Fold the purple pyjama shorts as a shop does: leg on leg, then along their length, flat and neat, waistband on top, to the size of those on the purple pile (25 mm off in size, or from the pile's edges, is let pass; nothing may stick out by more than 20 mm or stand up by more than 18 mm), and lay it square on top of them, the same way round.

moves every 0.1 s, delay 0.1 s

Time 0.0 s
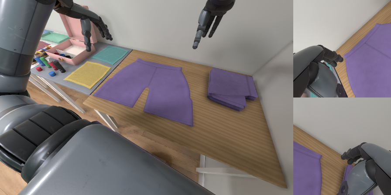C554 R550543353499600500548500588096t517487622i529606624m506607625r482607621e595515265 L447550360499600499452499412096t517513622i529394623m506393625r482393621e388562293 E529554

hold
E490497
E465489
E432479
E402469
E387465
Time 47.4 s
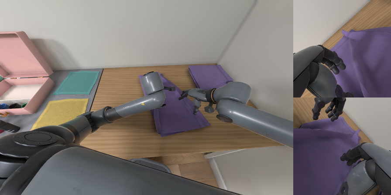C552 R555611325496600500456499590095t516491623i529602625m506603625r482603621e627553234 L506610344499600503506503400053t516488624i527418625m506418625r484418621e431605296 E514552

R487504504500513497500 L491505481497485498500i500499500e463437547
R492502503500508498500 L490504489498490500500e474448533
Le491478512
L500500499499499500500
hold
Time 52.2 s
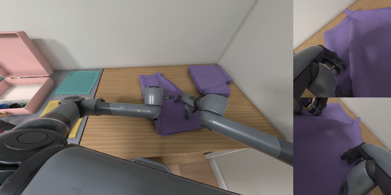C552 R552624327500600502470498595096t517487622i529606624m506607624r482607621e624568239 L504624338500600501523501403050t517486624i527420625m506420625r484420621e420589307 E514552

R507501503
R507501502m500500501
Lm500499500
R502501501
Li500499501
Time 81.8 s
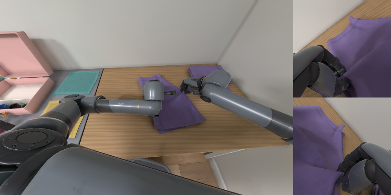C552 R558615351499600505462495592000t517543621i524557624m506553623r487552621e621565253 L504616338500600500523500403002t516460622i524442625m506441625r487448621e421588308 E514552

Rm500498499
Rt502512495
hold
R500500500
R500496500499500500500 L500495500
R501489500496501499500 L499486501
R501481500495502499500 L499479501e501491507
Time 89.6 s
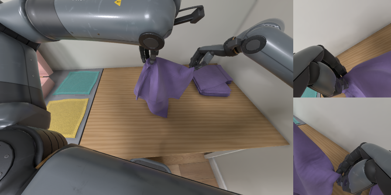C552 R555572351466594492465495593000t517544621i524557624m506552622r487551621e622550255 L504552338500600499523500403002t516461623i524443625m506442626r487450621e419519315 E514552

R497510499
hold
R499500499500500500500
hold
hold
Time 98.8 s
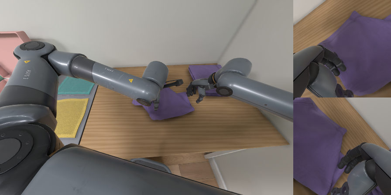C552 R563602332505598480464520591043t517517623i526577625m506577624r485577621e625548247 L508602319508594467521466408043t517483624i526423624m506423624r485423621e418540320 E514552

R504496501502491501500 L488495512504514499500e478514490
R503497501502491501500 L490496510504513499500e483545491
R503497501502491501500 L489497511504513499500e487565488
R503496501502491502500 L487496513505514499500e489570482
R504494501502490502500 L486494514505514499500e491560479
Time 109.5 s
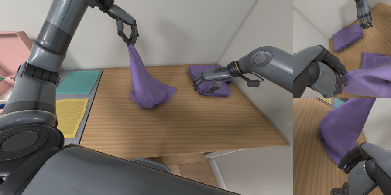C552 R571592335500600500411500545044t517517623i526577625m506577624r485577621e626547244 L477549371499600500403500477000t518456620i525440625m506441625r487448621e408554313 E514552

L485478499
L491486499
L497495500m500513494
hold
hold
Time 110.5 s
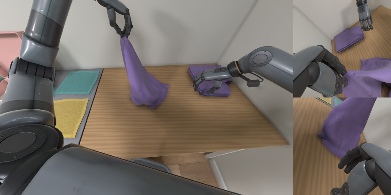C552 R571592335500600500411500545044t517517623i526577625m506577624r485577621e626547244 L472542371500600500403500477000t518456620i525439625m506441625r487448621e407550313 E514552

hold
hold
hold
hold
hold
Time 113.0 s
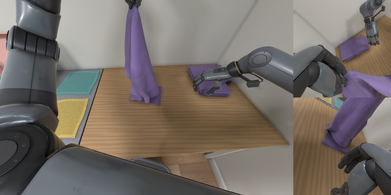C552 R571592335500600500411500545044t517517623i526577625m506577624r485577621e626547244 L486518369500600500403500477000t518456620i525440625m506441625r487448621e420532320 E514552

hold
hold
hold
hold
hold
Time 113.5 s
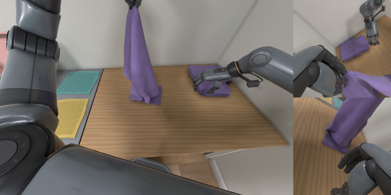C552 R571592335500600500411500545044t517517623i526577625m506577624r485577621e626547244 L486518369500600500403500477000t518456620i525440625m506441625r487448621e420532319 E514552

hold
hold
hold
hold
hold
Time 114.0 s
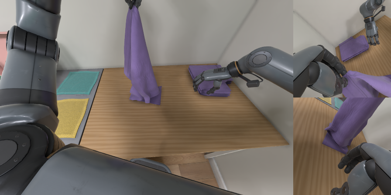C552 R571592335500600500411500545044t517517623i526577625m506577624r485577621e626547244 L486518369500600500403500477000t518456620i525440625m506441625r487448621e420532319 E514552

hold
hold
hold
hold
hold
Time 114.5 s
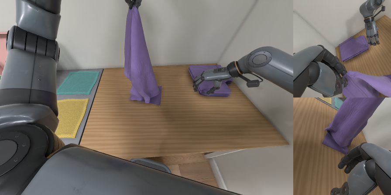C552 R571592335500600500411500545044t517517623i526577625m506577624r485577621e626547244 L486518369500600500403500477000t518456620i525440625m506441625r487448621e420532319 E514552

hold
hold
hold
hold
hold
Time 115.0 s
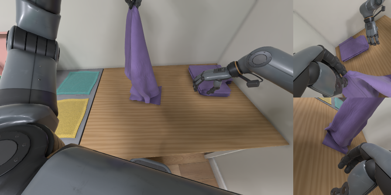C552 R571592335500600500411500545044t517517623i526577625m506577624r485577621e626547244 L486518369500600500403500477000t518456620i525440625m506441625r487448621e420532319 E514552

hold
hold
hold
hold
hold
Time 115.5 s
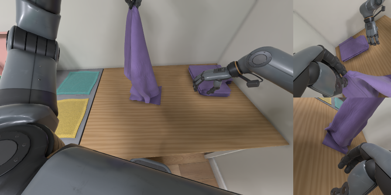C552 R571592335500600500411500545044t517517623i526577625m506577624r485577621e626547244 L486518369500600500403500477000t518456620i525440625m506441625r487448621e420532319 E514552

R500497502499503504500t500499500i500501500m500501500r500501500 L502493494503503500500
R500494504497506508500t500497500i500503500m500503500r500503500 L504487488507506501500
R501493504497507509500r500503500 L505485485508507501500
R501493504497507509500 L505485484508507501500
R501493504497507509500t500497500i500503500m500502500r500503500 L504485485508507501500e495491495
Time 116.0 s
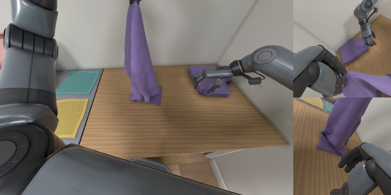C552 R570590337490599497415493552049t517514623i526579625m506580624r485579621e626548244 L488513365499600510401501485000t518456620i525440625m506442625r487448621e420531319 E514552

R500493505497506508500m500502500 L504486486508506500500e492487493
R500493505497507508500t500496500i500503500m500503500r500503500 L504486485508507500500e495490495
R499493504497507509500t500498500 L504486485508507501500e498493497
R501494504497507509500t500497500i500503500m500503500r500503500 L505486486508507501500
R501494504497506509500i500502500 L505486485508507500500
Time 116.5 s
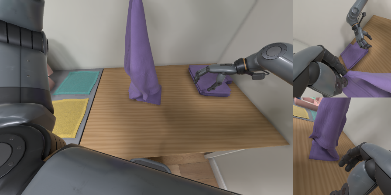C552 R570586339473596493425483563056t517511623i527583625m506583624r484583621e626549243 L490505357500597525400500498000t517455620i525440625m506442625r487448621e418526317 E514552

R499493504496506508500t500497500i500503500m500503500r500503500 L505485485507508499500
R498493505495506507500 L504485485507510499500
R497493505495506507500t500497500i500503500m500503500r500503500 L504485485507512498500
R498493505495505508500r500502500 L505484485507512498500
R498492505495505508500t500497500i500502500m500503500r500503500 L505484485507511498500
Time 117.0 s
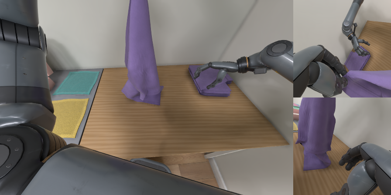C552 R569582342458590489435479573063t517507623i527587625m506587624r484587621e626550244 L493497350508592538401502517000t518455620i525440625m506442625r487448621e419524317 E514552

R498492505495506507500 L505485485508511498500
R498493505495506507500t500497500i500502500m500502500r500502500 L505485485508511497500
R498493505495505507500i500502500 L505485485507511497500
R498493505495505508500t500497500i500503500m500502500r500502500 L505485485507512498500
R498493505495506508500t500499500 L505485485507512498500
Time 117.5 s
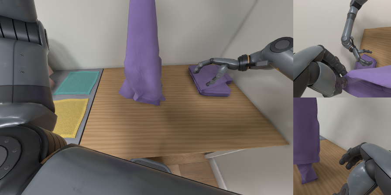C552 R567578344445582485446478581069t517504623i527589625m506590624r484590621e625551246 L496489342521585548407502538000t518455620i525440625m506442624r487448621e421522317 E514552

R498493505495506507500t500498500i500503500m500503500r500503500e500497501 L504485486507511498500
R498493505495505507500 L504485486507511498500
R498494504495505506500t500498500i500502500m500502500r500502500 L503488487505512497500
R497495503495504505500t500498500 L503492490503512496500
R497495503495503505500t500498500i500501500m500502500r500502500 L503494492502513496500
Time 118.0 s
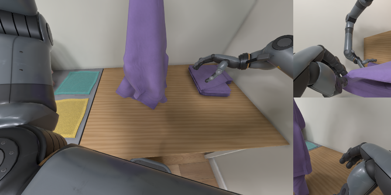C552 R565574347433573484457481588075t516501623i528593625m506593624r483593621e625550247 L499481336536578551418501557000t518455620i525440625m506443624r487448621e425520318 E514552

R497496503495502505500t500498500i500502500 L502494492503513496500
R497496503496502505500m500502500r500502500 L502494491503512496500
R497495503496503505500t501498500i500502500 L503493491502512497500
R497495503495503505500m500502500r500501500 L503493491502513497500
R497496503495503505500t500498500i500502500r500502500 L503494491502513496500
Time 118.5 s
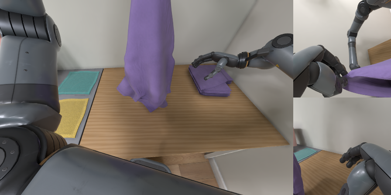C552 R564571349426565481464485592080t517498623i528595625m506595624r483595621e625551248 L501478331553572544434503575000t518454620i525440625m506443624r487448621e428522320 E514552

R497496503495503505500 L502494492502513496500
R497495503495503505500t500498500m500502500r500502500 L502494492503513497500
R497495503495503505500i500501500 L503493491503513496500
R498495502496502505500i500501500m500502500r500502500 L503493491502513496500e507499501
R498495503496502505500i500501500 L503494491502512497500
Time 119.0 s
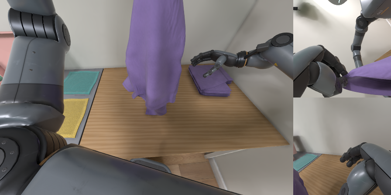C552 R562569351419555479470491595085t517496623i528597625m506598624r483597621e624551250 L504475326568566532455503589000t518454620i525440625m506443624r487448621e434522321 E514552

R497495503495503504500t500499500i500501500m500501500 L503494492503512497500
R496496503495503504500i500501500m500501500r500501500 L503494492503513496500t504473485
R497496503495503505500t500498500i500501500m500502500r500501500 L503494492502513496500i498525489
R497496503495503505500i500501500r500501500 L503493492502512496500
R498496502496502505500r500501500 L503494492502512497500
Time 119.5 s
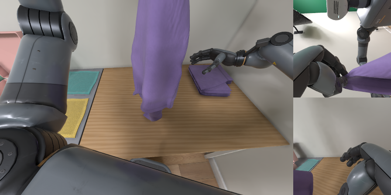C552 R560566352414546479475498597089t517494623i528599625m506599624r483599621e624552251 L506471321578560518477501597000t518454620i525440625m506442625r487448621e439522322 E514552

R498497501497501503500 L502496495502507498500m500513494r500501500
R499499500499501501500
L499499499
Lt504473484i498526488
hold
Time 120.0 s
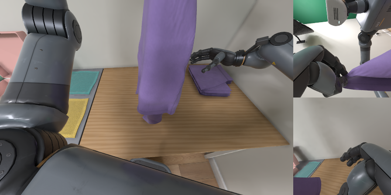C552 R559565353412542479477500597090t517493623i528600625m506600624r483600621e624552251 L507470319581557512485500599000t518454620i525440626m506443625r487449621e442521322 E514552

hold
hold
hold
hold
hold
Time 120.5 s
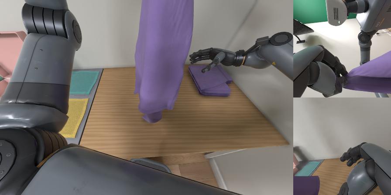C552 R559565353412542479477500597090t517493623i528600625m506600624r483600621e624552251 L507470319581557512485500599000t518454620i525440625m506443625r487449621e442521322 E514552

hold
hold
hold
hold
L500499499500501500500
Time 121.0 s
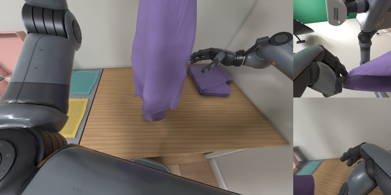C552 R559565353412542479477500597090t517493623i528600625m506600624r483600621e624552251 L507470319581557512485500599000t518454620i525440625m506443625r487449621e442521322 E514552

hold
hold
hold
L499500500
hold
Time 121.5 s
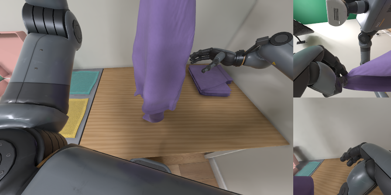C552 R559565353412542479477500597090t517493623i528600625m506600624r483600621e624552251 L507470319581557512486500599000t518454620i525440625m506443625r487449621e442521322 E514552

hold
hold
hold
hold
hold
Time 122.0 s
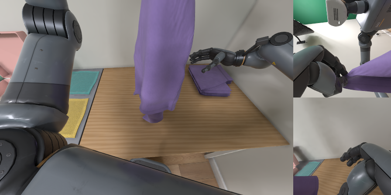C552 R559565353412542479477500597090t517493623i528600625m506600624r483600621e624552251 L507470319581557512486500599000t518454620i525440625m506443625r487449621e442521322 E514552

hold
hold
hold
hold
hold
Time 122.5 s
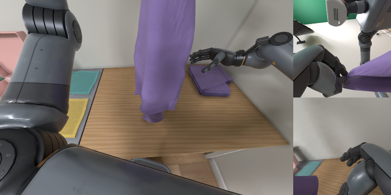C552 R559565353412542479477500597090t517493623i528600625m506600624r483600621e624552251 L507470319581557512486500599000t518454620i525440625m506443625r487449621e442521322 E514552

hold
hold
hold
hold
hold
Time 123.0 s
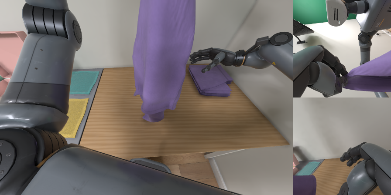C552 R559565353412542479477500597090t517493623i528600625m506600624r483600621e624552251 L506470319581557512486500599000t518454620i525440625m506443625r487449621e442521322 E514552

hold
hold
hold
hold
hold
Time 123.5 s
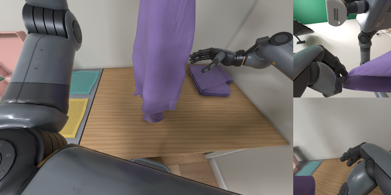C552 R559565353412542479477500597090t517493623i528600625m506600624r483600621e624552251 L507470319581557512486500599000t518454620i525440625m506443625r487449621e442521322 E514552

hold
hold
hold
hold
hold
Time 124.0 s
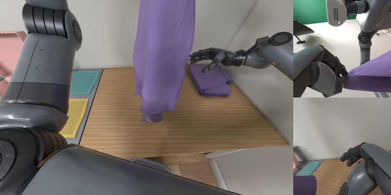C552 R559565353412542479477500597090t517493623i528600625m506600624r483600621e624552251 L507470319581557512486500599000t518454620i525440625m506443625r487449621e442521322 E514552

hold
hold
hold
hold
hold
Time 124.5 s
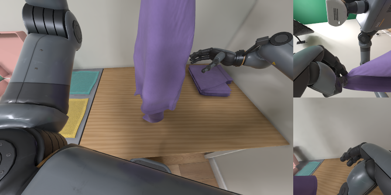C552 R559565353412542479477500597090t517493623i528600625m506600624r483600621e624552251 L507470319581557512486500599000t518454620i525440625m506443625r487449621e442521322 E514552

hold
hold
hold
hold
hold
